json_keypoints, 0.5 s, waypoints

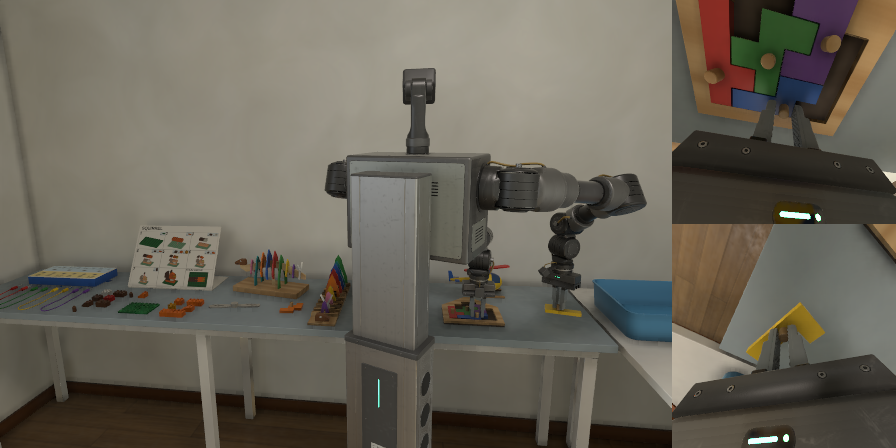R 511 -330 839, 0 0 -100, 34 94 0, 13. L 449 -71 775, 0 0 -100, 39 -92 0, 24. Base. Camera -1116 -506 1450, 81 54 -21, 55 -83 -2
{"right": {"points": [510.5, -329.6, 958.8, 505.3, -344.9, 838.8, 516.3, -314.2, 838.8]}, "left": {"points": [448.9, -71.3, 895.2, 457.4, -91.4, 775.3, 440.4, -51.3, 775.2]}, "base": [0.0, 0.0, 0.000]}

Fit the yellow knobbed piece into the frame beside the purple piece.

{"right": {"points": [509.2, -307.1, 959.9, 507.8, -316.8, 839.8, 510.8, -297.0, 839.9]}, "left": {"points": [448.2, -53.1, 938.5, 459.7, -77.8, 818.5, 436.7, -28.5, 818.5]}, "base": [-0.1, 0.0, -0.001]}
